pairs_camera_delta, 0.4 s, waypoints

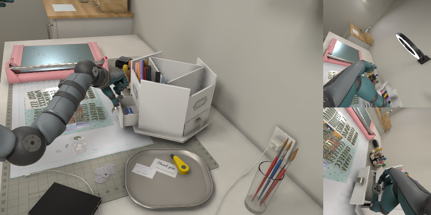R -146 -29 889, 38 69 61, 0 -66 75, 17, tips 17 24 106, 17 68 108, 6 43 68, -10 41 60, -21 40 54. L -405 -299 649, 94 7 34, 27 47 -84, 96, tips 15 12 123, 21 -106 124, 4 -106 125, -13 -107 122, -28 -104 102. Camera 619, 9 -83 -55

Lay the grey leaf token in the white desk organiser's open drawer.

R: position x=-5 y=-17 z=+24 rotation rx=+0.0 ry=-4.6 rz=-7.5 grip=-2 thumb thumb_x=-1 thumb_y=+1 thumb_z=-1 index index_x=+1 index_y=-4 index_z=-2 middle middle_x=+0 middle_y=+1 middle_z=-1 ring ring_x=+0 ring_y=+0 ring_z=-1 little little_x=+0 little_y=+0 little_z=-1 | L: position x=+0 y=+0 z=+0 rotation rx=+0.0 ry=+0.1 rz=+0.0
